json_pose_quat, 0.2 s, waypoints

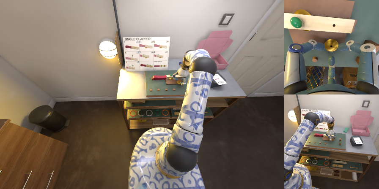R 624 -206 60, 4 -3 -100, -44 -90 1, 38, tips 0 -27 132, 23 13 132, -23 13 132. Base. Camera 13 148 725, 59 -3 -81, -5 -100 0
{"arm": {"position": [0.624, -0.206, 0.060], "rotation": [0.008, 0.974, -0.226, 0.023], "gripper": 0.038, "thumb": [0.000, -0.027, 0.132], "index": [0.023, 0.013, 0.132], "middle": [-0.023, 0.013, 0.132]}, "base": [0.000, 0.000, 0.000]}

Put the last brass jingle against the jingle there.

{"arm": {"position": [0.621, -0.205, 0.060], "rotation": [0.019, 0.986, -0.154, 0.055], "gripper": 0.021, "thumb": [0.000, -0.021, 0.132], "index": [0.017, 0.010, 0.132], "middle": [-0.018, 0.010, 0.132]}}
